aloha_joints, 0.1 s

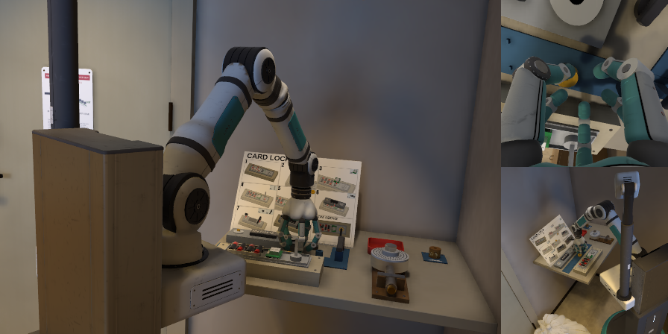R joints -14 39 95 0 46 109, 616 135 44, 0 0 -100, -10 -100 0, 49, tips 0 -32 147, 31 -10 146, 19 26 147, -19 26 146, -31 -10 147. Torso joints 709. Base. Camera -437 -701 528, 70 69 -19, 71 -70 5
[-0.237, 0.675, 1.657, 0.000, 0.809, 1.904, 0.31, 0.000, -0.032, 0.147, 0.031, -0.010, 0.146, 0.019, 0.026, 0.147, -0.019, 0.026, 0.146, -0.031, -0.010, 0.147, 0.709, 0.000, 0.000, 0.000]

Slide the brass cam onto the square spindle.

[-0.245, 0.674, 1.661, -0.002, 0.807, 1.486, 0.31, 0.000, -0.032, 0.147, 0.031, -0.010, 0.146, 0.019, 0.027, 0.147, -0.019, 0.026, 0.146, -0.031, -0.010, 0.147, 0.709, 0.000, 0.000, 0.000]
